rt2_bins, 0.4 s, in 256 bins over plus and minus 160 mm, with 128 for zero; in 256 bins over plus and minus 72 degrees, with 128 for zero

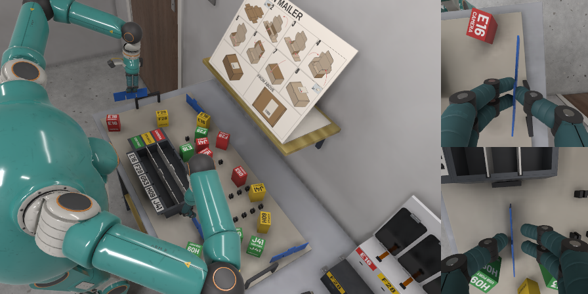R 359 -208 102, 2 1 -100, 100 -1 2, 15, tips 0 -16 146, 12 15 147, -12 15 147. L 368 375 147, -14 1 -99, 15 99 -1, 0, tips 0 8 145, 12 -7 146, -12 -7 146. Base. Camera 92 -623 990, 40 52 -76, 85 -51 10

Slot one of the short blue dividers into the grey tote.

0 127 104 122 127 130 127 225 128 128 128 128 128 128 128 128 128 125 77 128 127 128 61 255 128 128 128 128 128 128 128 128 128 128 128 128
